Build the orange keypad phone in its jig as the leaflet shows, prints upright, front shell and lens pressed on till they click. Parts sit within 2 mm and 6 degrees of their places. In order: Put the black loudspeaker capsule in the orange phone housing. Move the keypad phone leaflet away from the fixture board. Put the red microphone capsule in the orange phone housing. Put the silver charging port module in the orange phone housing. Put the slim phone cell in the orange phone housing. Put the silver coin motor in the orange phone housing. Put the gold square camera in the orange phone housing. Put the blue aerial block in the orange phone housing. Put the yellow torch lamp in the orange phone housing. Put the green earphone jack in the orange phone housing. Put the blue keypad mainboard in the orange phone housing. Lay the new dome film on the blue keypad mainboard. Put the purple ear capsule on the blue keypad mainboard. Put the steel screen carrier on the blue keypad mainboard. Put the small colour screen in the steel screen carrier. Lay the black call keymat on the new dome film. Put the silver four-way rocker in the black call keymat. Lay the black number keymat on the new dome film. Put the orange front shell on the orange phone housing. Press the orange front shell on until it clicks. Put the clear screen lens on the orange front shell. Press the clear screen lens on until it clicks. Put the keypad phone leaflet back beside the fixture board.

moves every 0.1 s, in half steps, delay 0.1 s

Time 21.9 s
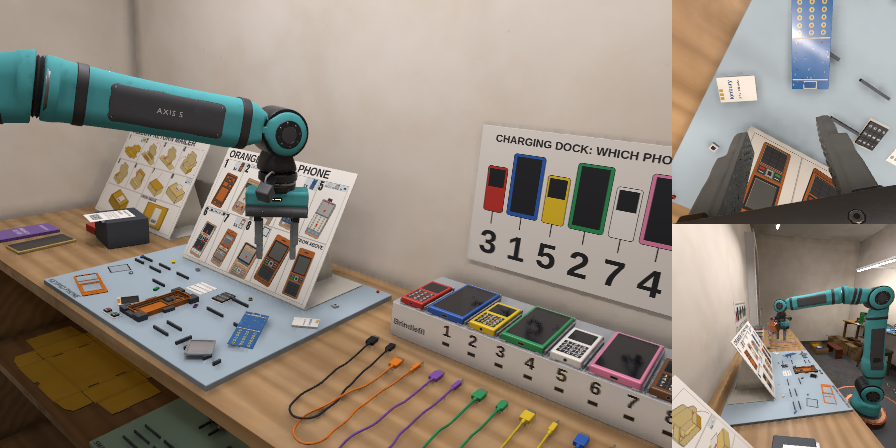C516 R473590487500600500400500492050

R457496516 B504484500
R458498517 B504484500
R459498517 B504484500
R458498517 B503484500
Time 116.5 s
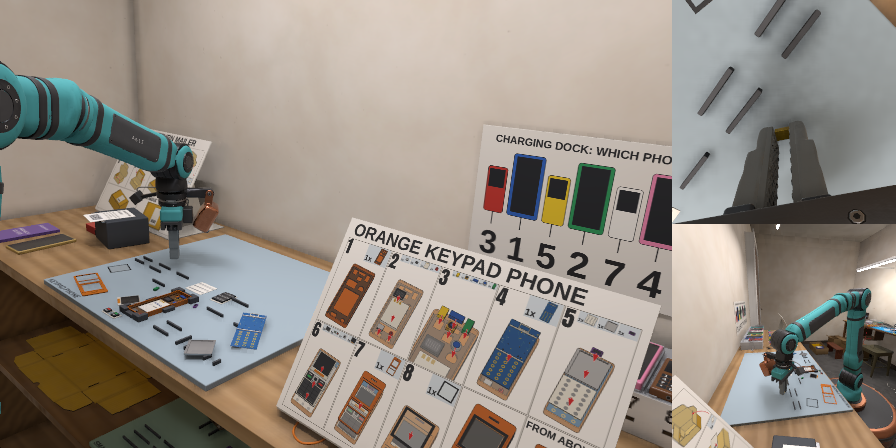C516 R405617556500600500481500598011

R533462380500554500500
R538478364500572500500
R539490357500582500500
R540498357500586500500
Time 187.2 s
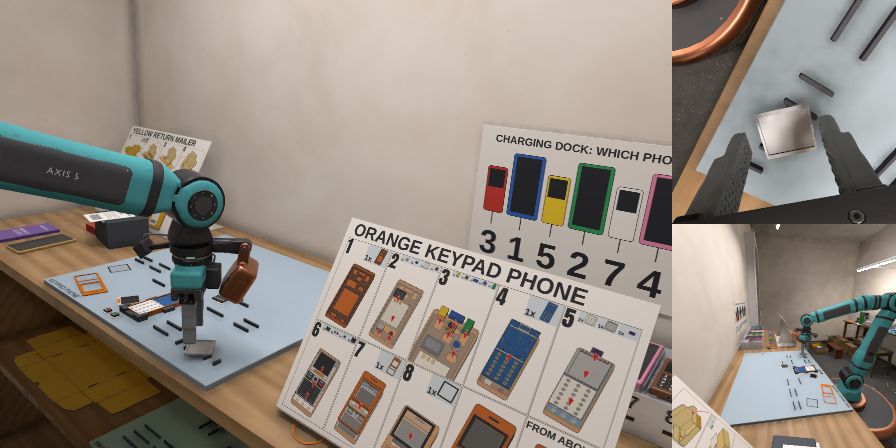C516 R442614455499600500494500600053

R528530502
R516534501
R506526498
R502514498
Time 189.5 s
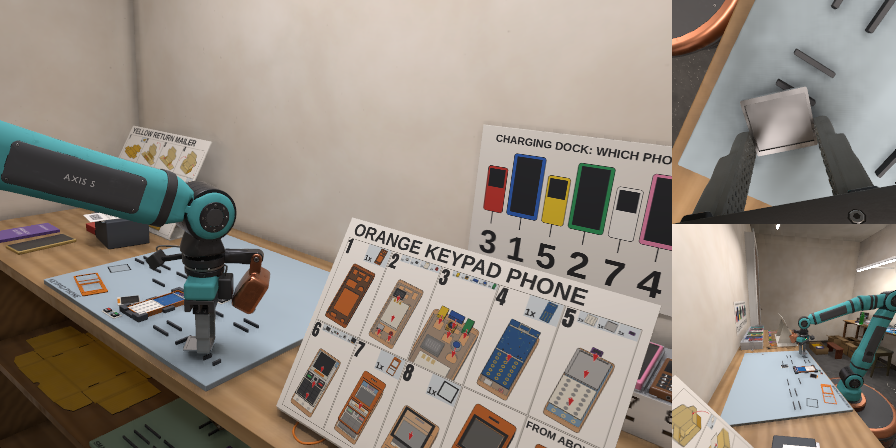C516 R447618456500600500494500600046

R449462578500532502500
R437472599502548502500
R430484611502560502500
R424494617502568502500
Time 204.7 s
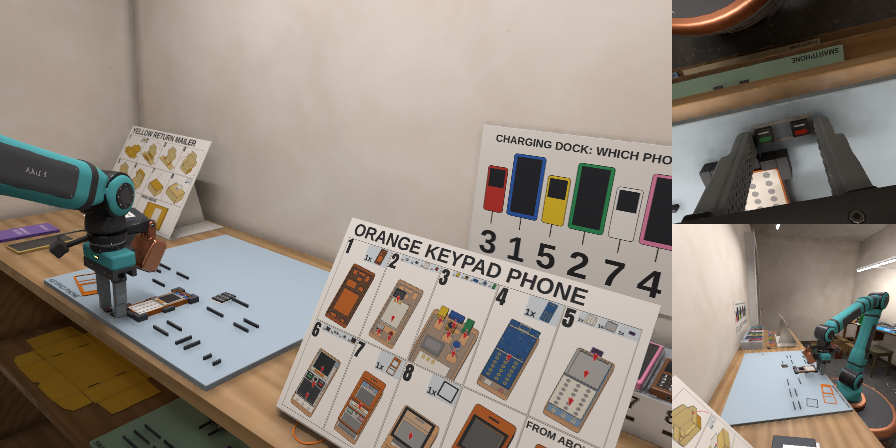C516 R394622488500600500423500564043

hold
R499498498500500500497
hold
hold
hold
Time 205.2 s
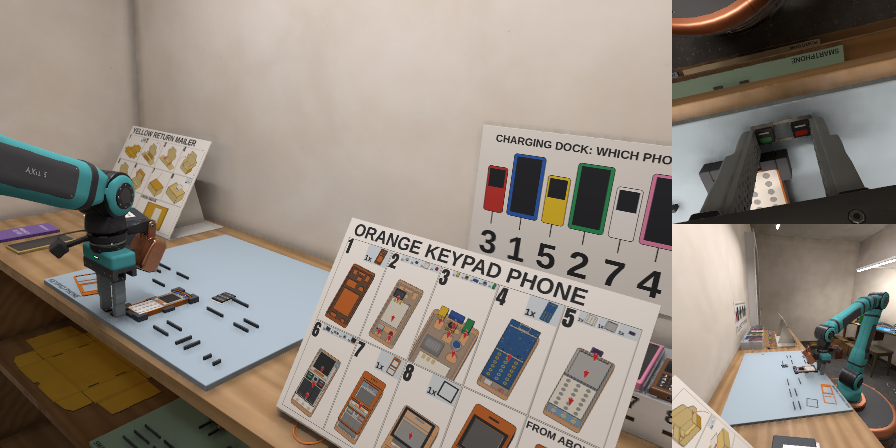C516 R394622488500600500423500564040

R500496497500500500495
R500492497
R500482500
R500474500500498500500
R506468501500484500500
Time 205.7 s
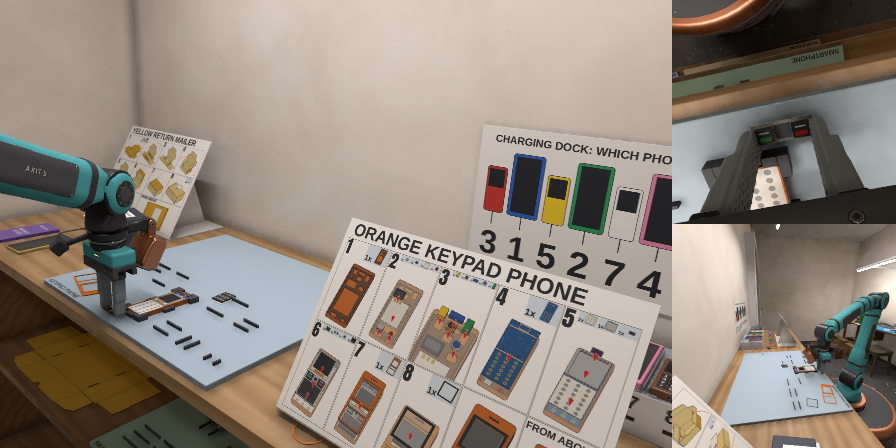C516 R394620488500600500423500564039

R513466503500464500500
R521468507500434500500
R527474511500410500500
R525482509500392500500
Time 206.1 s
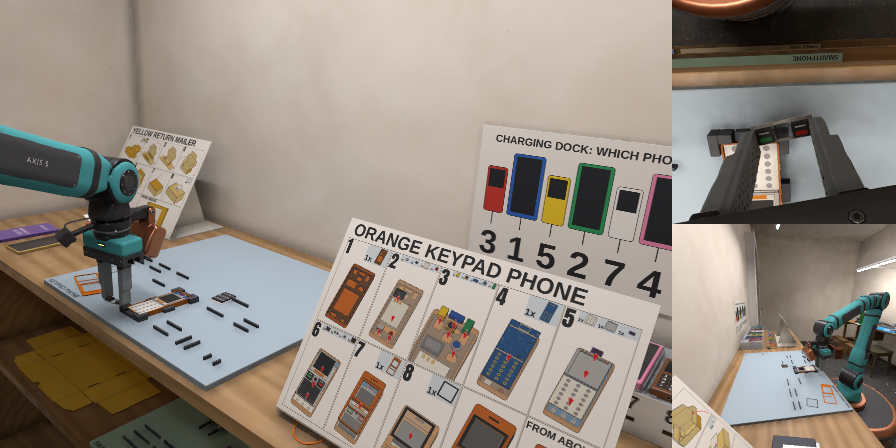C516 R397615488500600500410500543039

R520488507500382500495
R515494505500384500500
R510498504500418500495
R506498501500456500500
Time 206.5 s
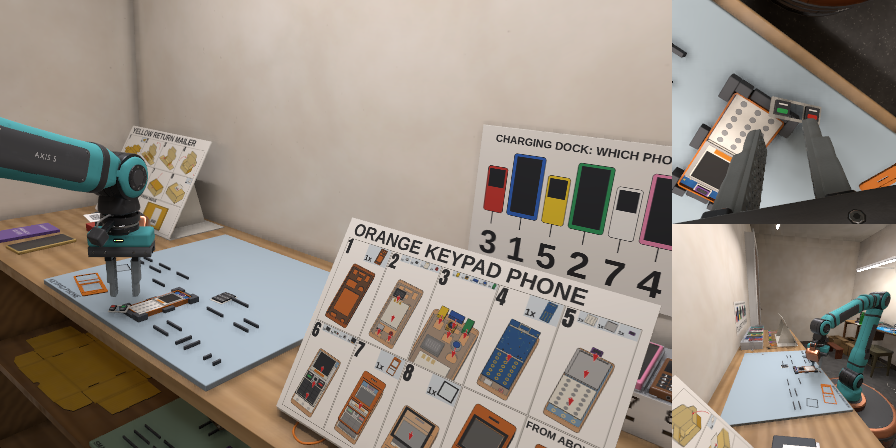C516 R400613490500600500402500479024

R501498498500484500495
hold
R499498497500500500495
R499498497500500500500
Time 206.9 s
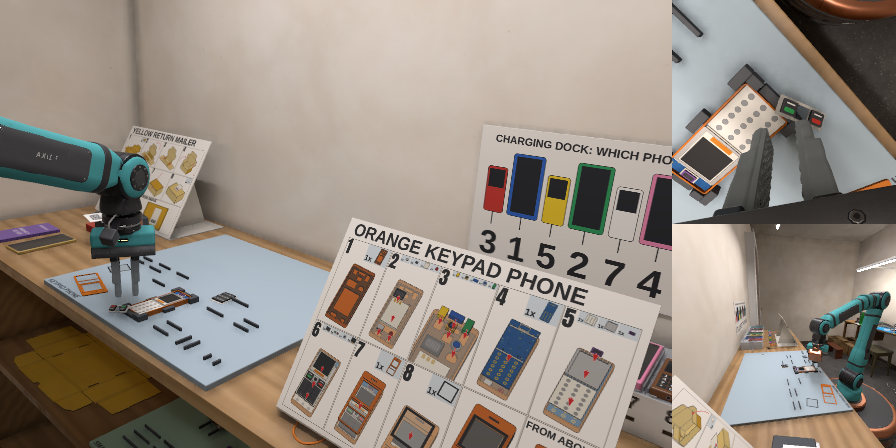C516 R401613490500600500405500467014

R500498500500500500496
R496500499500510500533
R492502497500534500500
R485504493500560500500
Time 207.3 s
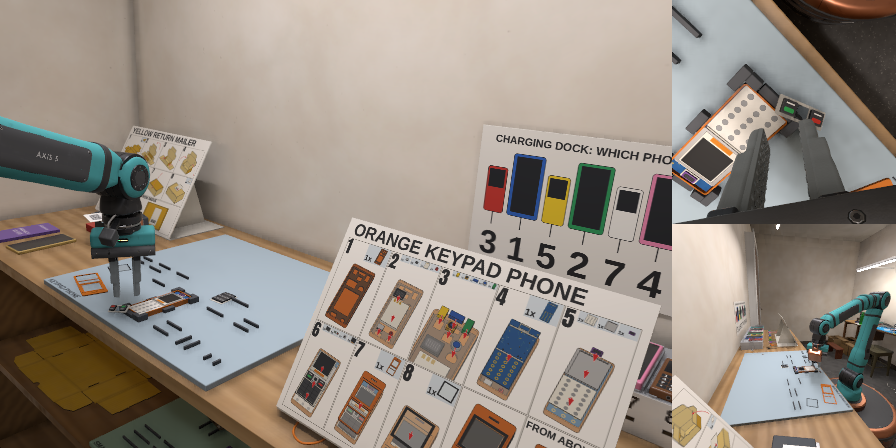C516 R401613490500600499405500470035

R482508491500584500500
R477510490502600500500
R477510489502606500500
R477508490502602500500
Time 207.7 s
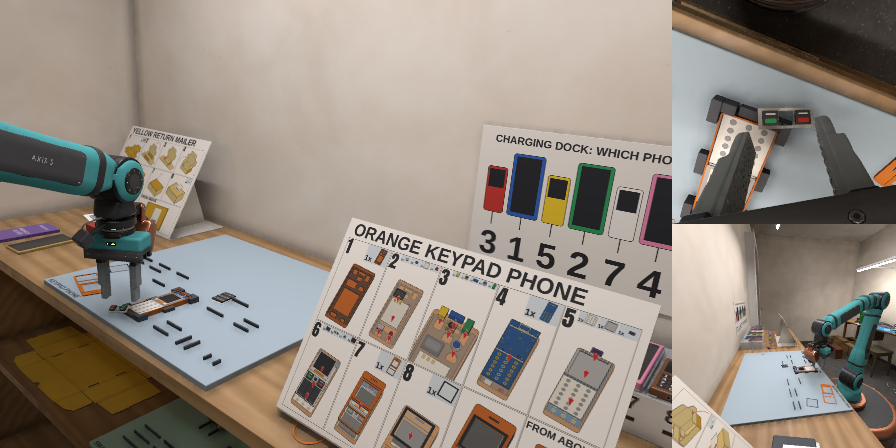C516 R398615489500600500402500518047

R481506493500586500500
R486504493500564500500
R492502495
R495500496500516500500
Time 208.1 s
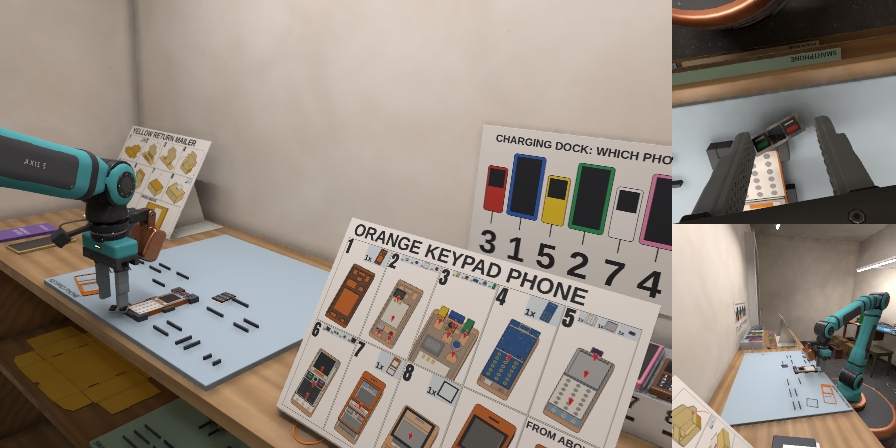C516 R395616488500600500421500561047

hold
hold
hold
R500496497509490489500
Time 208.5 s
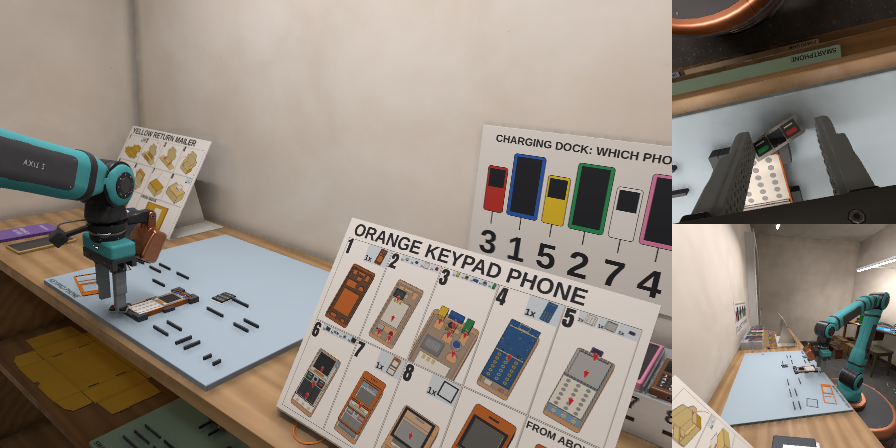C516 R394617488500600500423500564047

R501494494522482479500
R499490493533472468500
R501486492540466460500
R501486492541464454500
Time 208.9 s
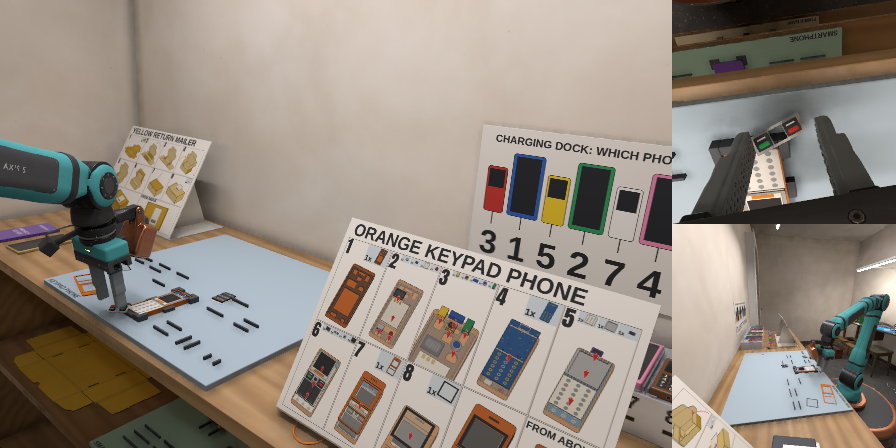C516 R395616487511599513417502556047

R502486492540464451500
R499488494534468455500
R497490495527476464500
R498492496518484476500
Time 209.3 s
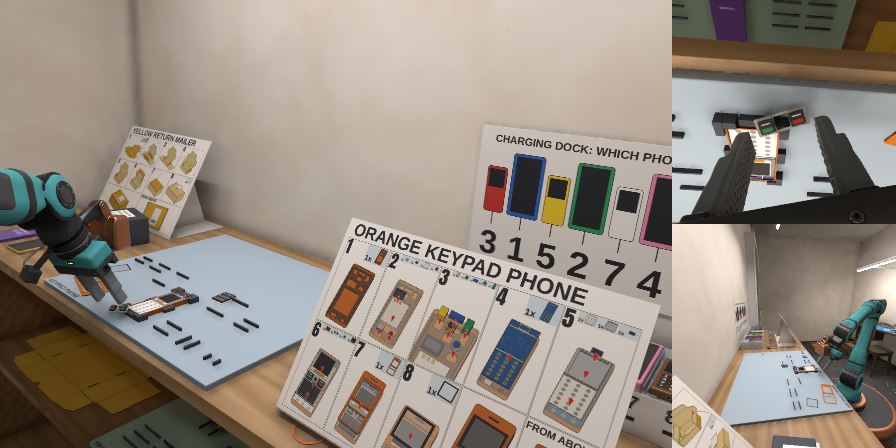C516 R395614486531588537410515540047

hold
R500498500
hold
hold
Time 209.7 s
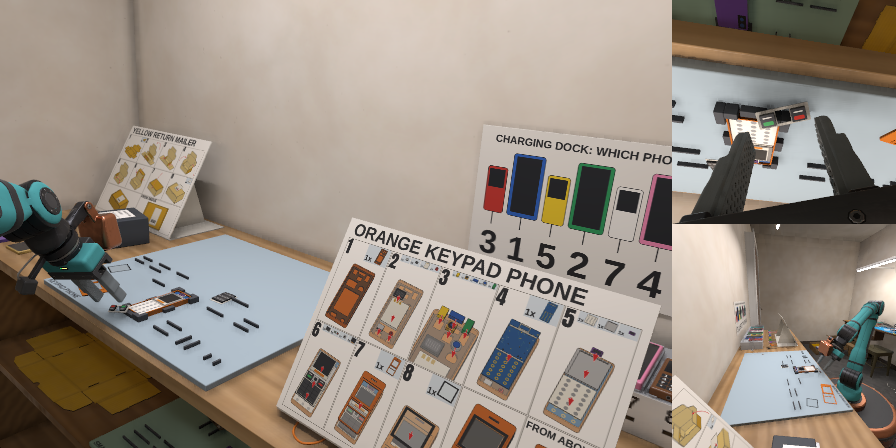C516 R395613486536583543409520537047

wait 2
R504508505
R508518510499502498500
R510526513
R510526513
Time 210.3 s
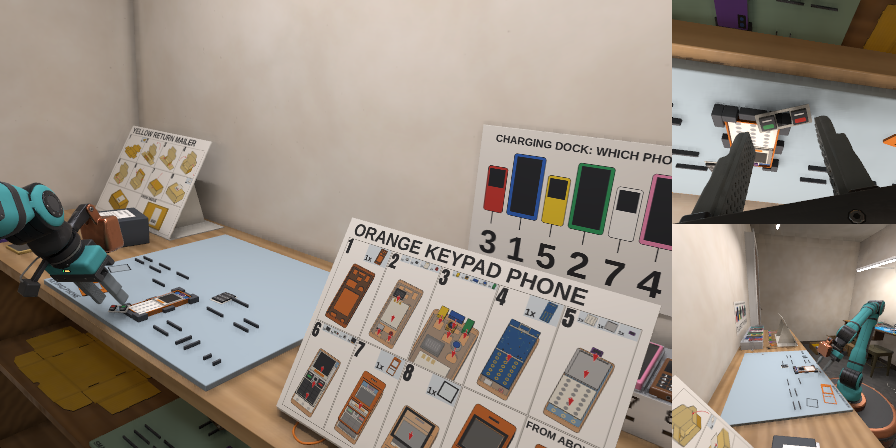C516 R396615486536583543409520537047

R507518512
R505512507
R503506503
hold
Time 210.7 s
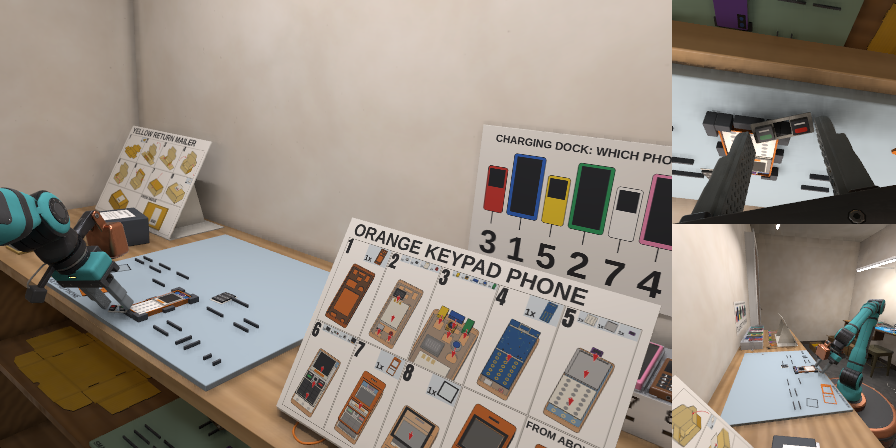C516 R397619488537583543410521537047

hold
hold
R498500501500500500497
hold
R500498500498500501497
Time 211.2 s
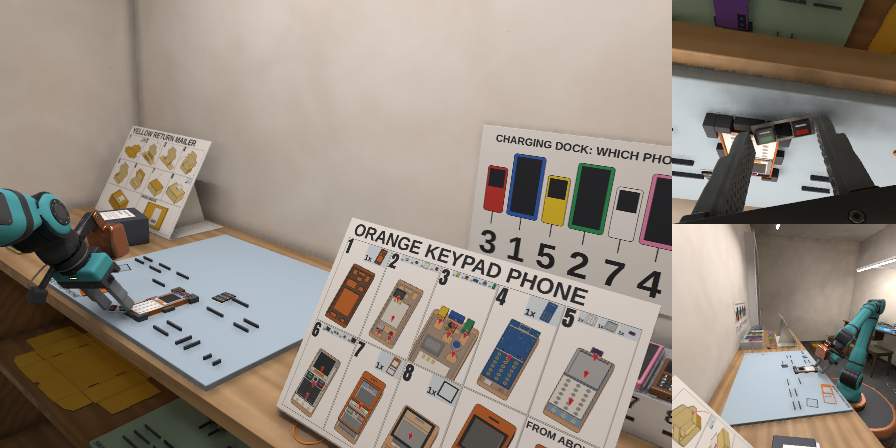C516 R397619488537583543410521537045

R500498500
R500498500500500500497
hold
R497498499500500500497
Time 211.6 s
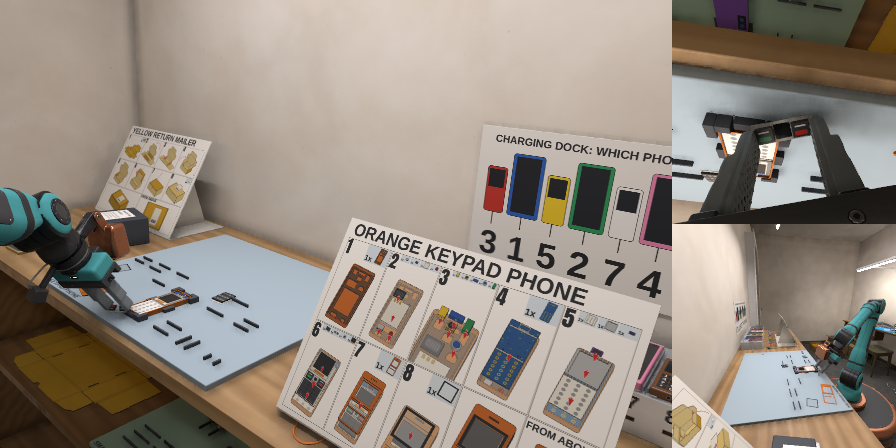C516 R397619488536583542410521537040

hold
hold
R500500500
hold
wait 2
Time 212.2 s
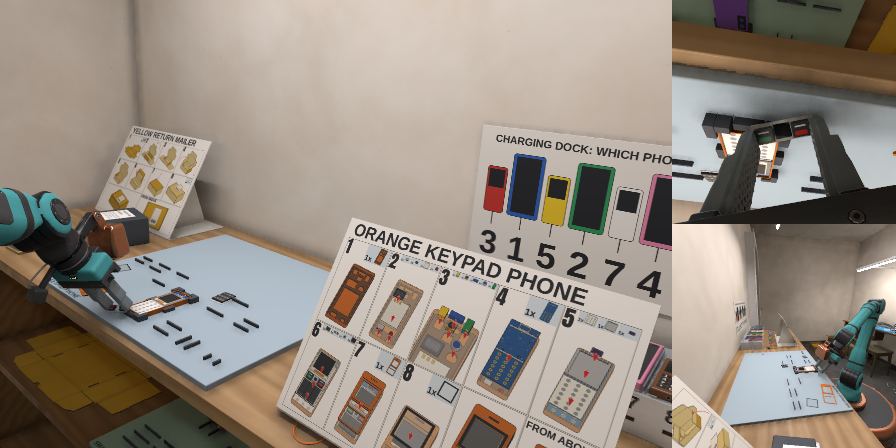C516 R397619488536583542410521537040

R500496500500500500495
R500490500
R497482499
R500472500499498498500
R505466502491484495500
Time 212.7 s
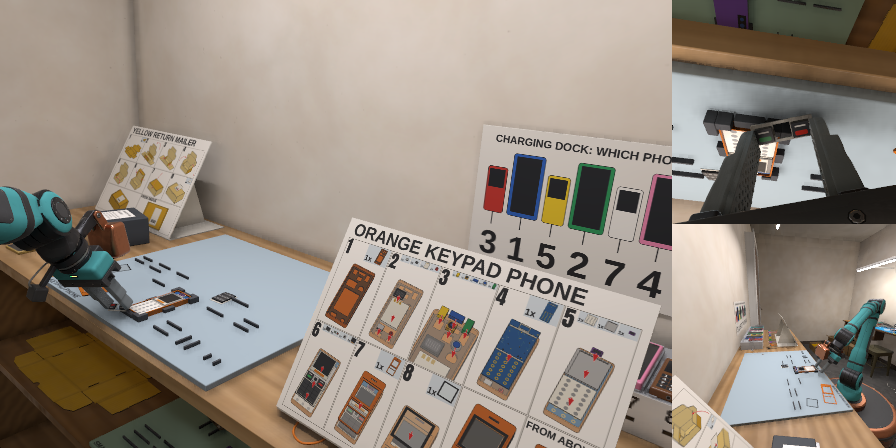C516 R397618488536583542410521537039

R512462504481468490500
R517466506468446484500
R519470509460430479500
R521480510454416477500
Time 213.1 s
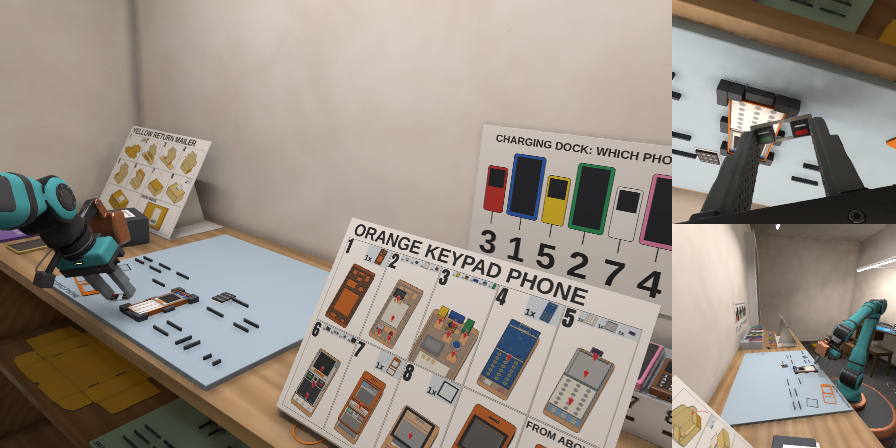C516 R399612489534585540406528521039

R517486509452408476500
R514494507453402479500
R513498505455400482500
R514498504457398484500
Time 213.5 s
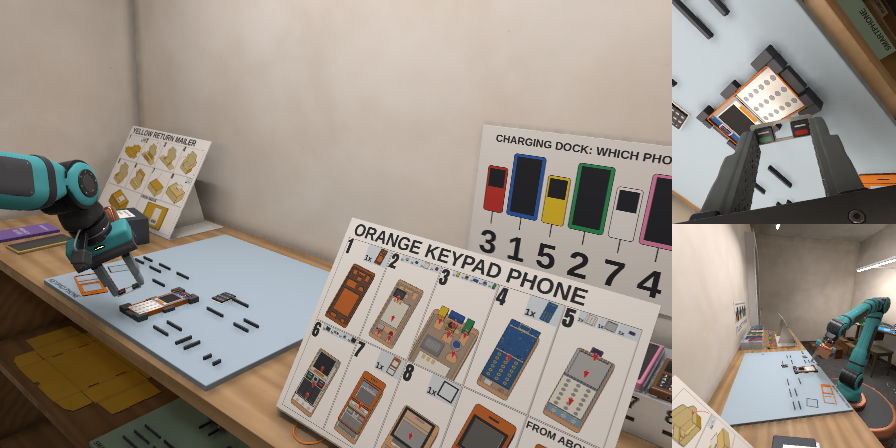C516 R402610490527591532415538464039

R511498505456394486500
R512498505458390489500
R512498506460386491500
R513498504461384495500
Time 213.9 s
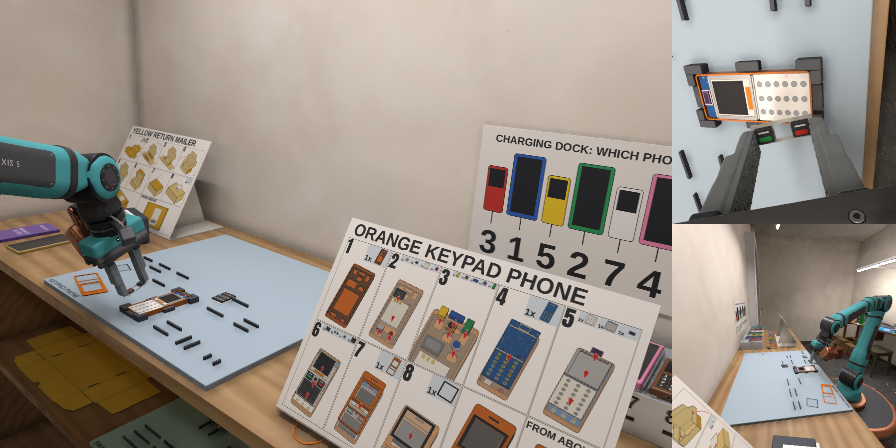C516 R404610491518596522456528415039

R514498504464382499500
R515504504468382502500
R518516507472382505500
R523528509476388507500
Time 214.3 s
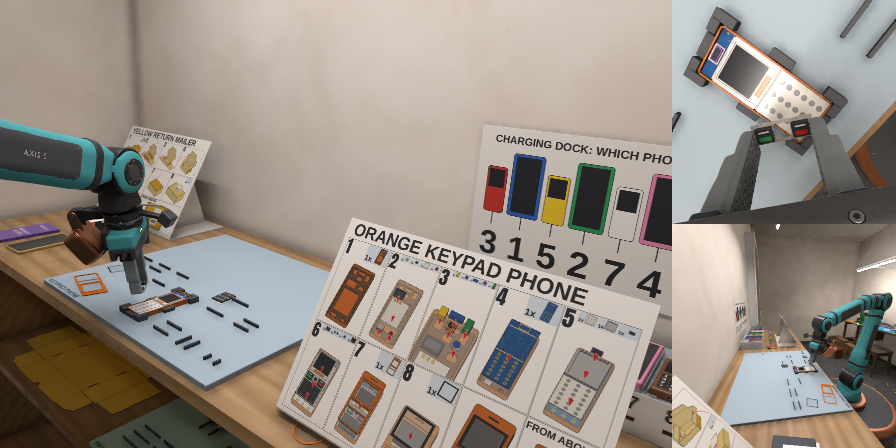C516 R407610492509599511521509403039

R522534509480406507500
R519534507487430506500
R512522502492458504500
hold
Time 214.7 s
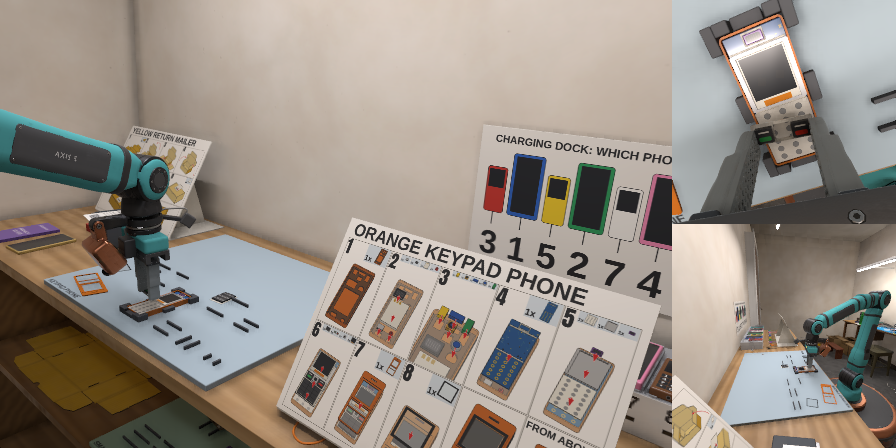C516 R410615494501600501570500429039

R501502499
hold
hold
R500508497494500500500
